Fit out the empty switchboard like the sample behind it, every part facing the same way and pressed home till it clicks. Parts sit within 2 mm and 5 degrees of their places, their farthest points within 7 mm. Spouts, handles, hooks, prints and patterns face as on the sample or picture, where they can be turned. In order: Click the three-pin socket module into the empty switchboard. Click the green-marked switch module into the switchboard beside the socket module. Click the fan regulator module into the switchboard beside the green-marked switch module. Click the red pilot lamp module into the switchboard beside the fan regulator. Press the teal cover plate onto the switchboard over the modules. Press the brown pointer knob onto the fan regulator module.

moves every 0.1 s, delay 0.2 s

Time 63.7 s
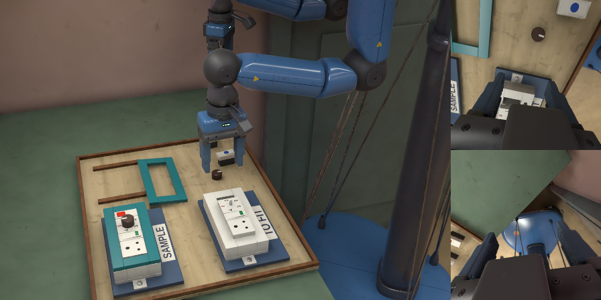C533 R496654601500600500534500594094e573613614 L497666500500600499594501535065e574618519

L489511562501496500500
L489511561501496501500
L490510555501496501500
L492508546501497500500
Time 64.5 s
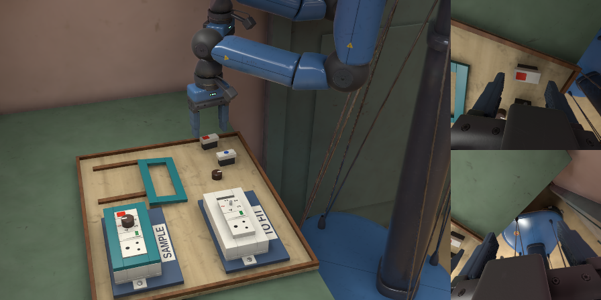C533 R496654601500600500534500594094e573613614 L489674545500600499590500544065e564618518

L500500500
hold
L500501500
L499507500
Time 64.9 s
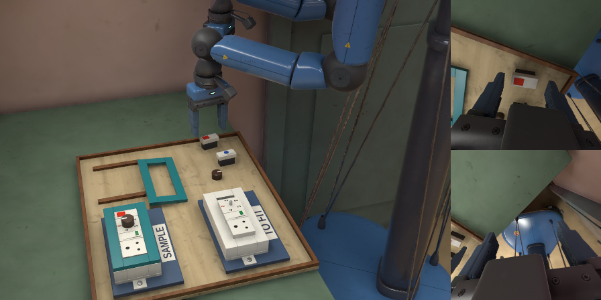C533 R496654601500600500534500594094e573613614 L489674548499600500589501545065e563618519

L499512500
L499512500
L500508500500499500460
L500504500500499500460
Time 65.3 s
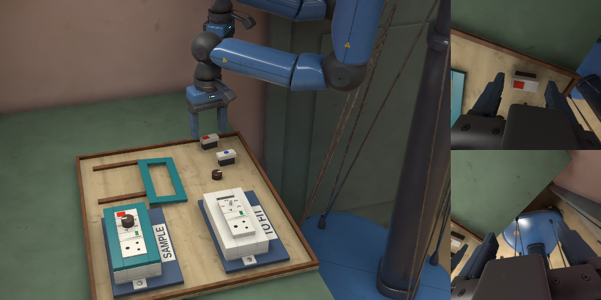C533 R496654601500600500534500594094e573613614 L488677548500600500589500545065e563618519

L500501500500500500460
hold
L500499500500500500460
L500499500500500500460
